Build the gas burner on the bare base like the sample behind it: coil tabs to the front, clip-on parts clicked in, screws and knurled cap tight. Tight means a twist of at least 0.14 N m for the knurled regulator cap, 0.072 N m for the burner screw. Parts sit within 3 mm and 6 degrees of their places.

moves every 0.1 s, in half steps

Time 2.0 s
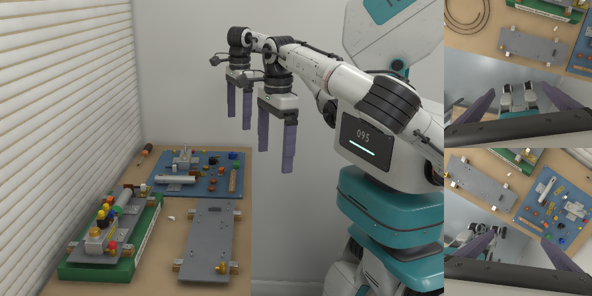C522 R512603561500600500468500595128e561556614 L531601479500600500468500595128e570547416

hold
R500494500 L500494500
R500480500e500482500 L500480500e500482500
R500464500e500464500 L500464500e500464500
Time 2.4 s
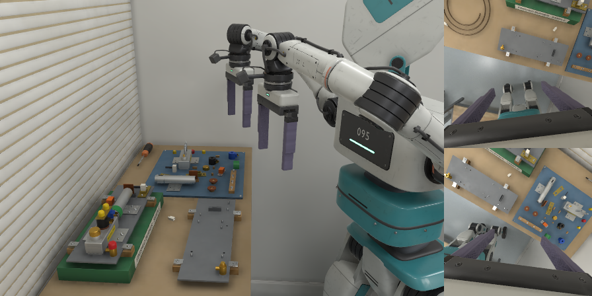C522 R512599561500600500468500595128e561554614 L531598479500600500468500595128e570546416

R500456500e500454500 L500454500e500456500
R500456500e500456500 L500456500e500456500
R500464500e500460502 L500464500e499460498
R500480500e500476502 L500480500e499474498
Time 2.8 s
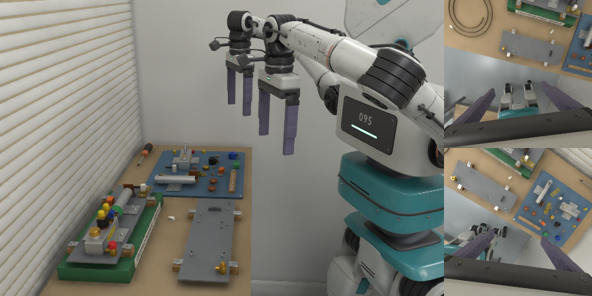C522 R512591561500600500468500595128e561545614 L531589479500600500468500595128e570536416

hold
hold
hold
hold
hold
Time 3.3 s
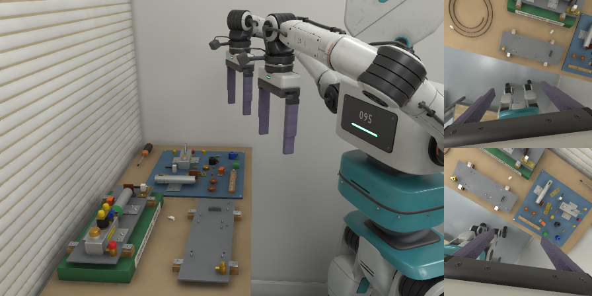C522 R512591561500600500468500595128e561544614 L531589479500600500468500595128e569535415

B500500504
B500500511
B500500520
B500500527
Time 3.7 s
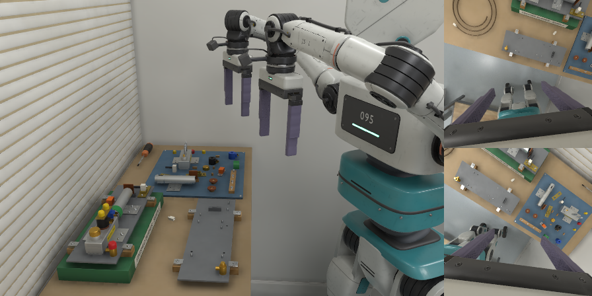C522 R509591556500600500464500593128e557544612 L532589475500600500464500593128e572535414

B500500534
L500500498 B500500541
R499500498 B500500547
B500500553
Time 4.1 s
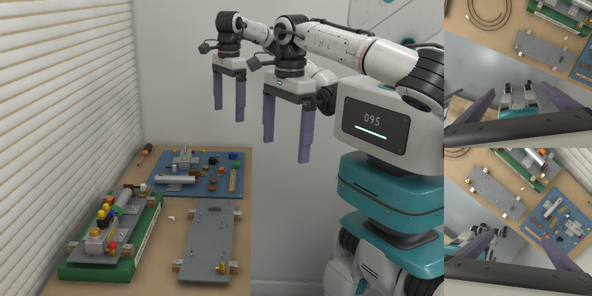C522 R503591541500600500452500588128e544543603 L536589463500600500452500588128e583535408

B500500559
B500500565
B500500569
B500500573
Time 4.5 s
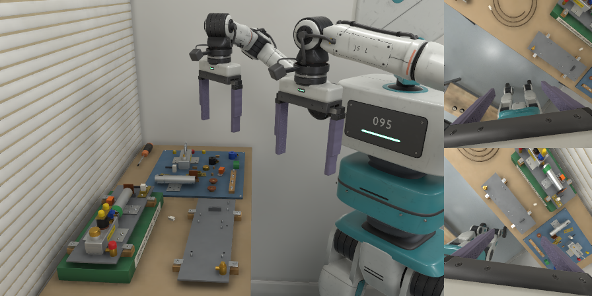C522 R497591516500600500436500577128e525543586 L545589447500600500436500577128e601535402

B500500576
B500500579
B500500581
B500500583
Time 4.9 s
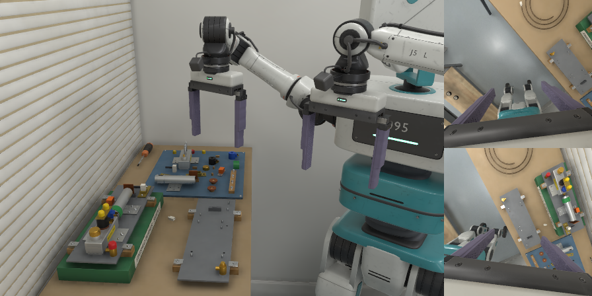C522 R496591485500600500419500559128e507543560 L560589430500600500419500559128e624535400

B500500584
B500500583
B500500582
B500500581
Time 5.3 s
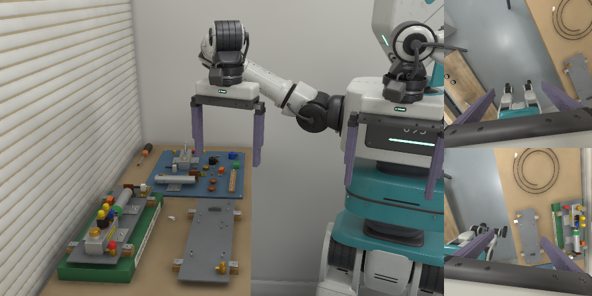C522 R503591454500600500407500537128e496543530 L579589416500600500407500537128e649535403

B500500579
B500500576
B500500573
B500500568
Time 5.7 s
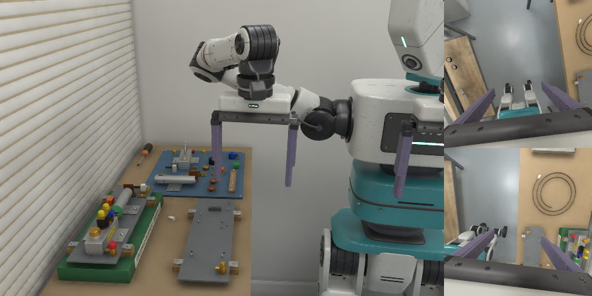C522 R517591428500600500401500515128e492543499 L599589408500600500401500515128e670535412

B500500563
B500500558
B500500553
B500500547
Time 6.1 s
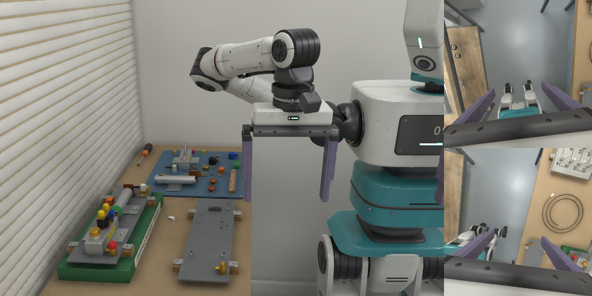C522 R530591411500600500400500497128e494543476 L615589406500600500400500497128e685535422

B500500540
B500500533
B500500526
R498500501 B500500519
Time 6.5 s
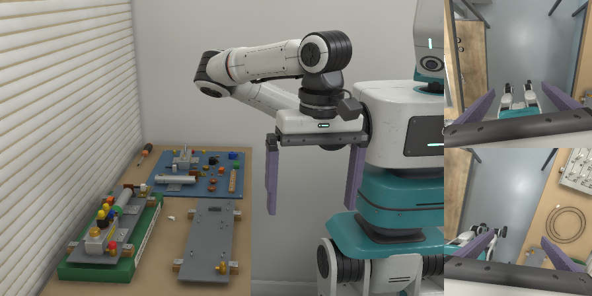C522 R539591403500600500401500488128e497543463 L623589405500600500401500488128e693535429

L498500500 B500500511
B498500504
B489500500
L500500502 B474500499
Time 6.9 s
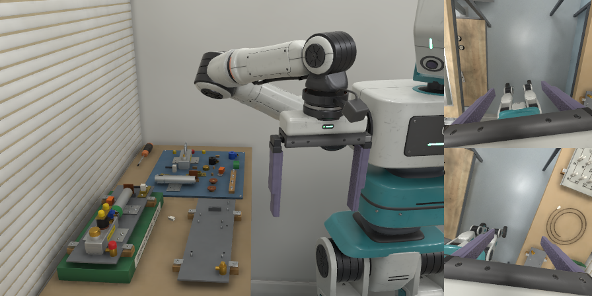C522 R540591404500600501401500487128e497544462 L624589407500600501401500487128e694535432

B459500500
B449500500
B444500500
B445500500
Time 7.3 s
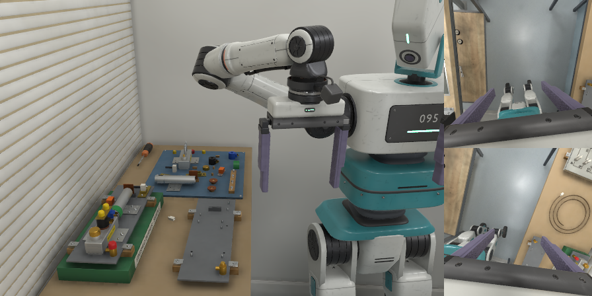C522 R537591427500600500401500487128e494544482 L621589431500600500401500487128e691535452

R500500500 B453500500
B465500500
B480500500
B494500498
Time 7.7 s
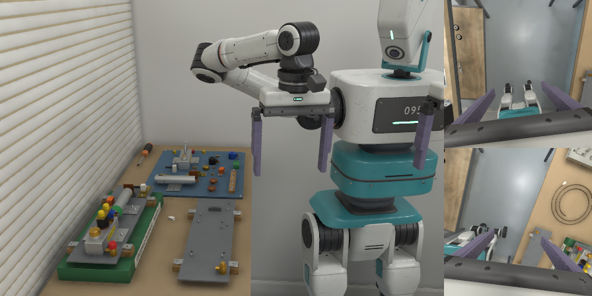C522 R535590441500600500401500487128e492544499 L619589444500600500401500487128e689535469

B501500492
B502500483
B501500473
L497498503 B500500463
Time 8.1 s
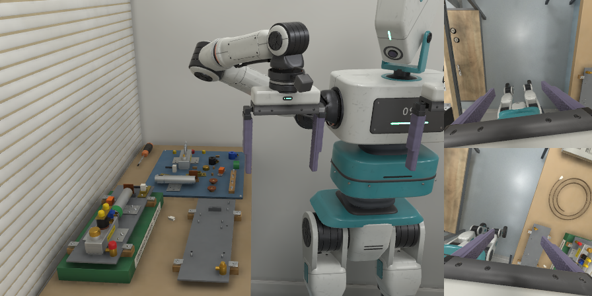C522 R529591445500600500400500493128e491544504 L614589443500600500400500493128e685535465

R498500501 B499500454
L498500500 B499500446
B500500439
R500500502 B500500433
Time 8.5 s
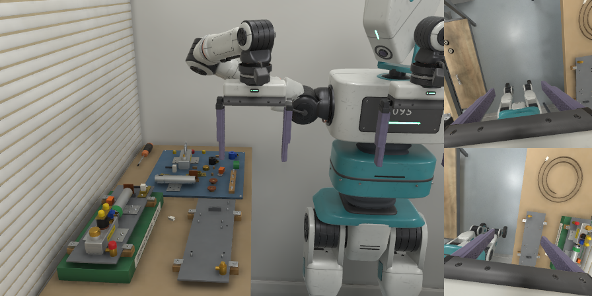C522 R515591461500600500401500510128e487544525 L597589445500600500401500510128e673535455

R500500502 B500500429
B500500425
B500500421
B500500419
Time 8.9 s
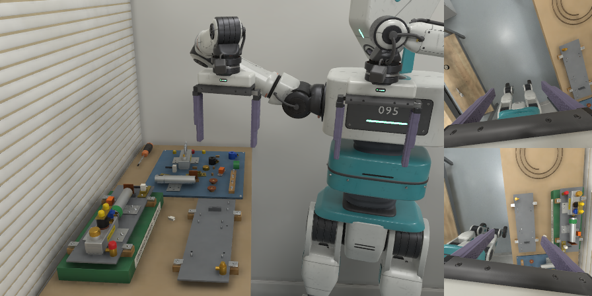C522 R500591487500600500406500533128e488544555 L577589452500600500406500533128e653535445

B500500419
B500500421
L500500500 B500500423
R500500500 B500500426
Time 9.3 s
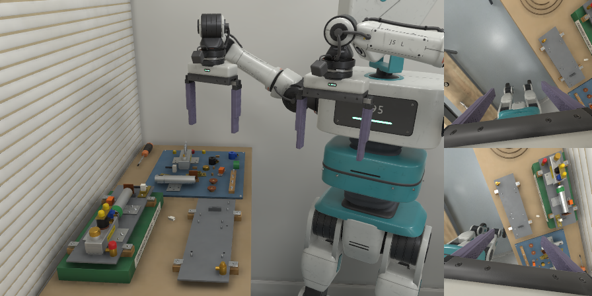C522 R492591517500600500416500554128e496544585 L558589464500600500416500554128e630535439

B500500430
B500500436
B500500442
B500500450
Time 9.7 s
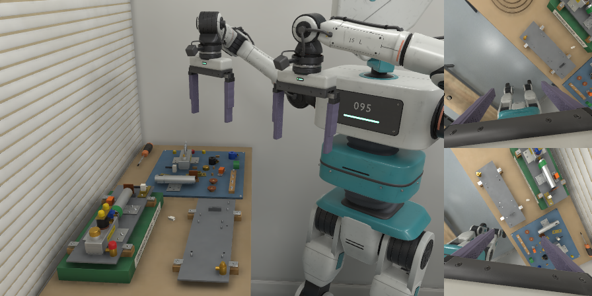C522 R490591541500600500428500569128e508544609 L546589477500600500428500569128e610535438

R500500498 B500500458
B500500467
B500500476
B500500486
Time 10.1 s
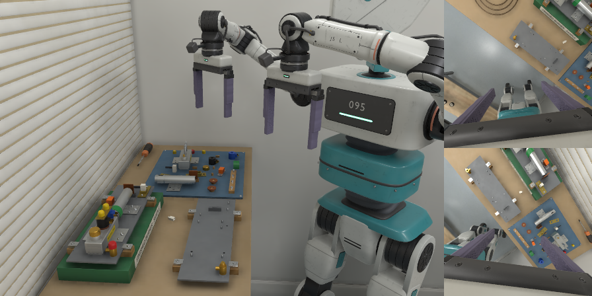C522 R491591552500600500434500575128e516544619 L541589484500600500434500576128e600535440

R500500498 L500500498
hold
hold
hold
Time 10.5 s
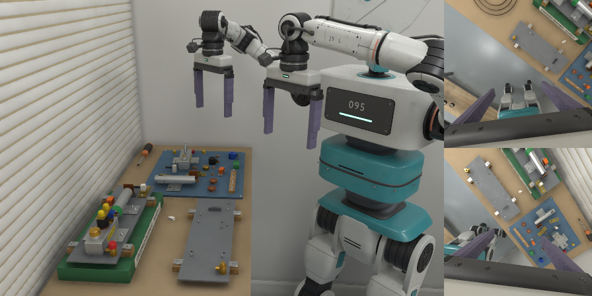C522 R492591552500600500435500576128e517544620 L540589484500600500435500576128e600535439

hold
hold
R501500496
R504502493498500500500
R507504487495498497500
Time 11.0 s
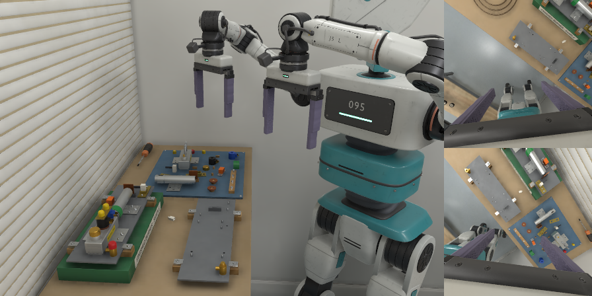C522 R492591552500600500435501576128e517544620 L540589484500600500435500576128e600535439

R511504480493496496500e504496501
R513506472491496496500e506490499
R516506467487498495500e506490499
R520508461485498492500e506490499
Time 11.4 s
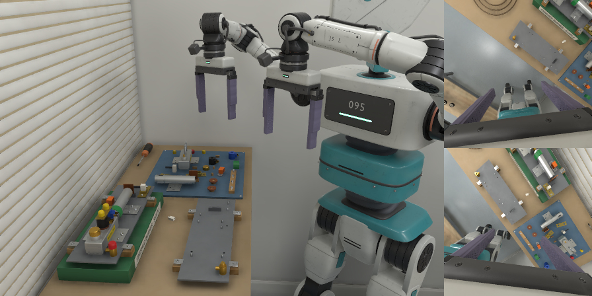C522 R495592546504600492433508574128e518542620 L540589484500600500435500576128e600535439

R525508457483498492500e506490499
R529506449481498491500e508488500
R530504445478498491500e511486498
R530502441476500488500e511486498
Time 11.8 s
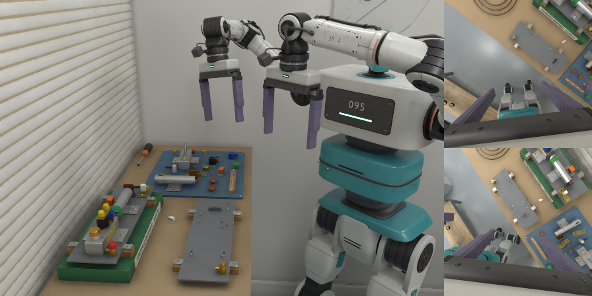C522 R501594535511597479433523571128e520539619 L540589484500600500435500576128e599535439

R529500437474504488500e511486498
R528496433472508487500e512486501
R526492432468510486500e516484502
R521486431468514486500e518482502
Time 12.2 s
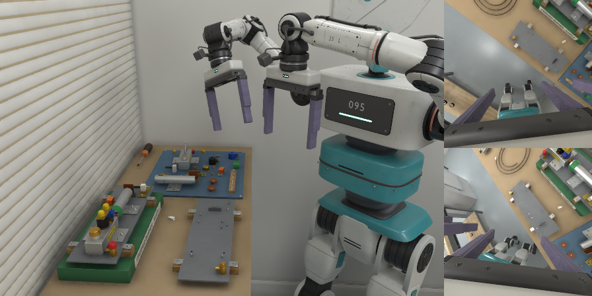C522 R507593521518589459439543567128e522535619 L540589484500600500435500576128e599535440

R512482431466518486500e518482500
R502478431466522488500e520482501
R489472436466528488500e522482503
R473470442464534489500e524482504
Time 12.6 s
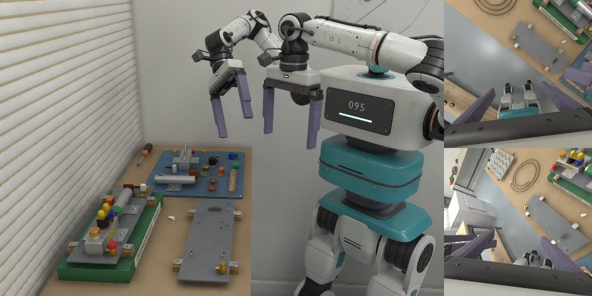C522 R508588506517574436456564562128e526531618 L540589484500600500435500576128e599535440

R454466450464542489500e526482504
R437462462464550487500e527484507
R419452479461560480500e529492515
R401438501455574466500e528508529
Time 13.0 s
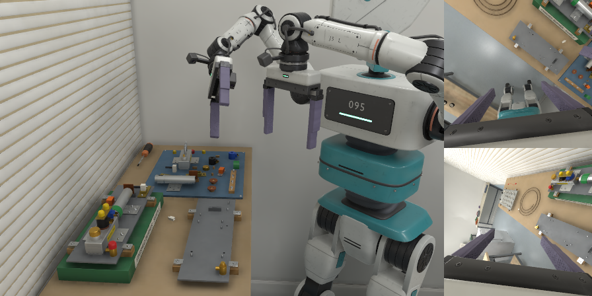C522 R494580498496553415486584553128e532528620 L540589484500600500435500576128e599535439

R394420524440584440500e523534551
R404416541427582417500
R418428550420570403500
R431450549418558396500
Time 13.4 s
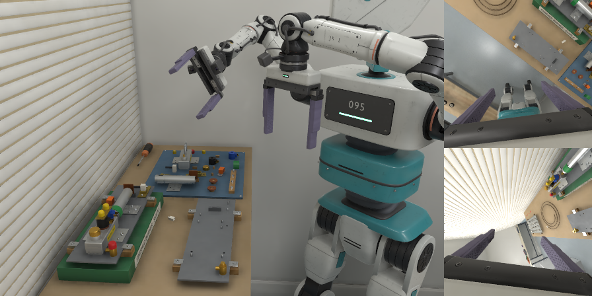C522 R474563506463520409556583495128e535539632 L540589484500600500435500576128e600535439

R442474544419550392500
R453500534422542389500
R470522522425534385500
R486542505429528384500
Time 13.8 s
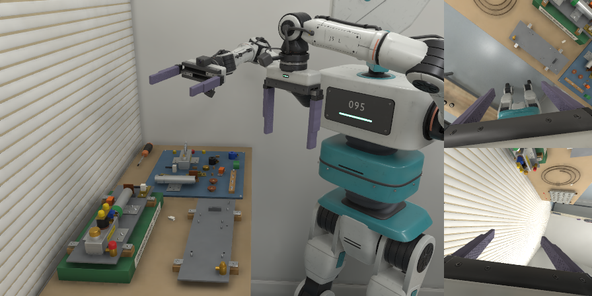C522 R464562513444508417583497444128e531558638 L540589484500600500435500576128e600535439

R502552492437524386500e463568493
R509548490444522392500e466554488
R506530499446524399500e476536488
R499510514448528407500e487526495
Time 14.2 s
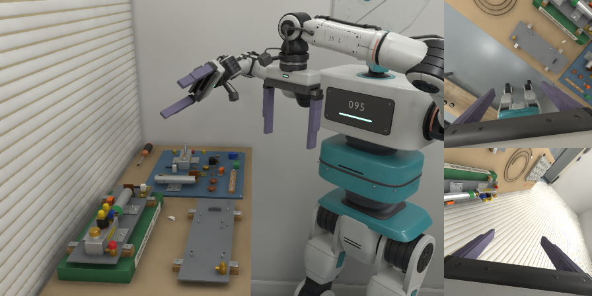C522 R464572512441520422536419453128e524570637 L540589484500600500435500576128e600535439

R490492524449530414500e496516501
R486480532447532420500e501508502
R488476534448530424500e505504503
R492474535448530426500e507506506
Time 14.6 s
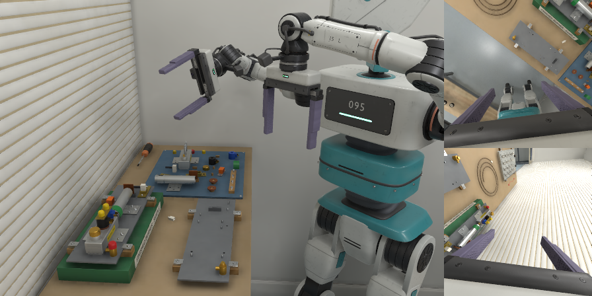C522 R462568518439528426471405488128e524573637 L540589484500600500435500576128e600535439

R494476532449528428500e503508503
R498488526454528427500e496510499
R503514521461528423500e487512493
R512560511480524419500e475514486
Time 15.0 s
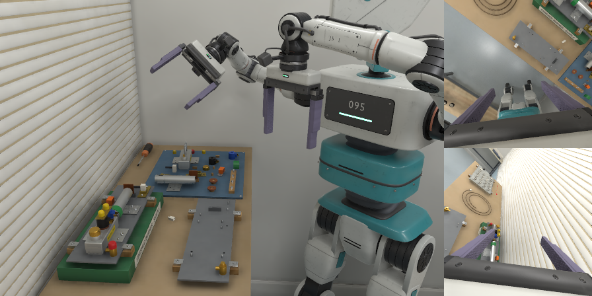C522 R462567525441537428426438528128e524575637 L540589484500600500435500576128e600535439

R521604499507512430500e463510475
R529626492528502445500e457506465
R538624497539494458500e456502461
R542612506541490467500e458500459
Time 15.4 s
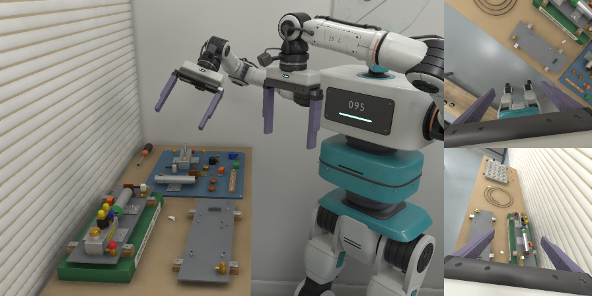C522 R468591524462569439408472526128e515576630 L540589484500600500435500576128e600535439

R544596515542490471500e464494463 Le502498500
R544582521541490473500e468490463
R545570527543490475500e468486462
R540560532540492479500e475486467
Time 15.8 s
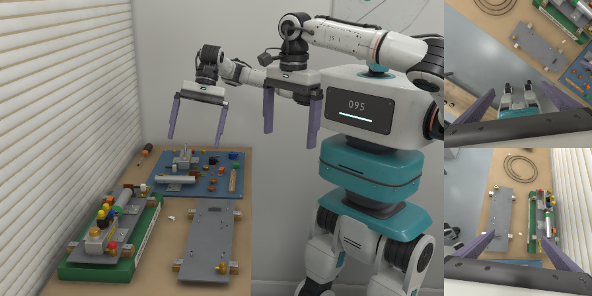C522 R478609528482590461402485512128e508574622 L540589484500600500435500576128e600535440

R533546533535492484500e480488473
R529534534532492487500e482484471
R526526531529494489500
R520520529525494490500
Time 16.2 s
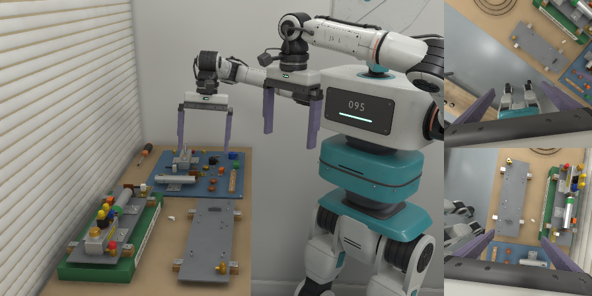C522 R484618535493598484400494504128e504572617 L540589484500600500435500576128e600535440

R516514527521496491500
R513510524518496492500e492488484
R510506519514496495500e495490488
R505502512509498498500e498490493
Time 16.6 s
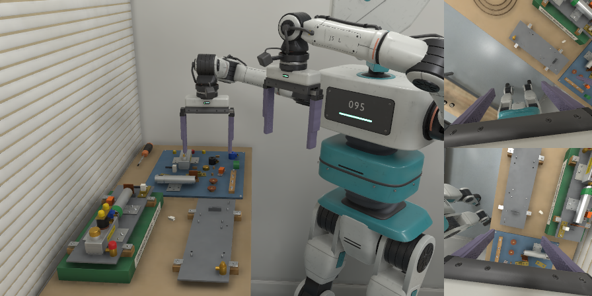C522 R487620540499600497400499500128e503570614 L540589484500600500435500576128e600535440

R504502507506500499500e499496498
hold
hold
hold
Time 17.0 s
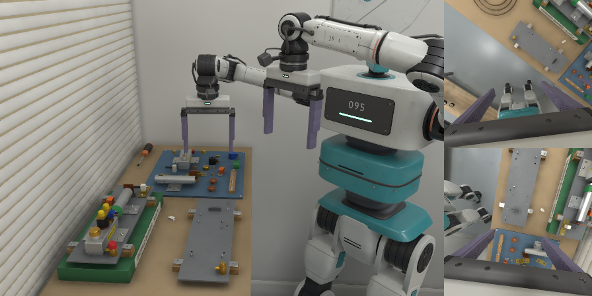C522 R488620541500600500400500500128e502569613 L540589484500600500435500576128e600535440

R494512517500500498460 L513500497
R487524538499500498460 L529500492
R478528567498500500460 L551500485
R470524592 L568500481
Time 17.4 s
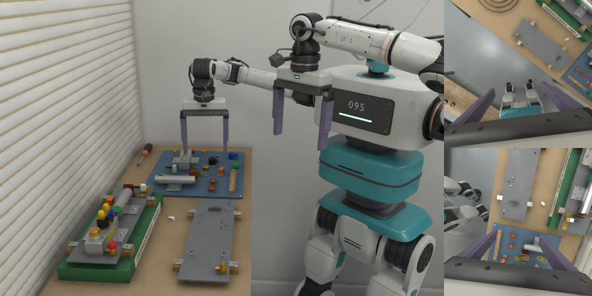C522 R484625552501600499400501500105e506573620 L548589481500600500435500576128e604535435

R465520611502500500460 L581498478
R460518622502500500461 L588500476
R457518628 L586500475
R457518629 L581500478
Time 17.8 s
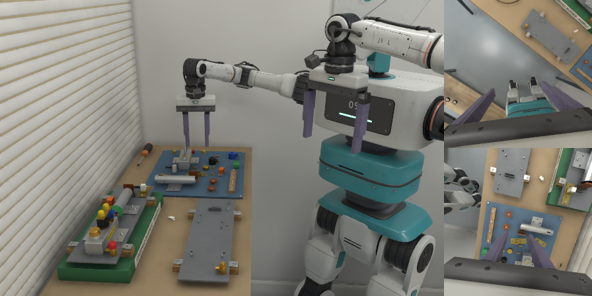C522 R475629578501600499400501500055e519580634 L567589476499600500435499576128e618535425

R459518628e551524535 L564500482
R457518628e543526527 L546500486
R455520627 L525500492
R458522626
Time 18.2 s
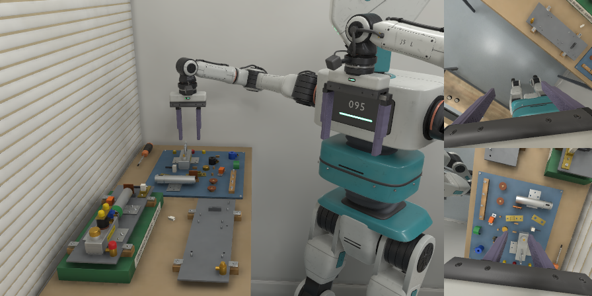C522 R466633606501600499400501500055e529585641 L575589474499600500435500576128e627536421

R463526610
R468530589 L500500502
R477532560
R485534536
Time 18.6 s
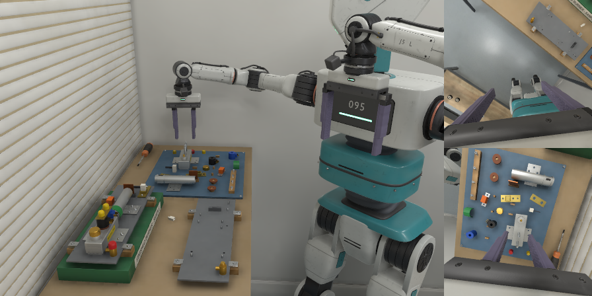C522 R461640623501600499400501500055e532585642 L575589474500600500435500576128e626536421

R492528517
R497520505
R498512500
R499506498
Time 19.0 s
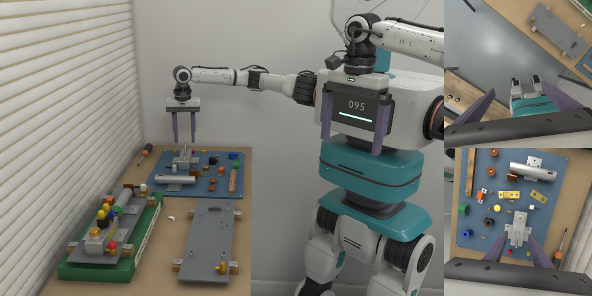C522 R460644625500600500400500500055e533585642 L575589474500600500435500576128e626536421

hold
hold
hold
R500516500
R498532500e502506500
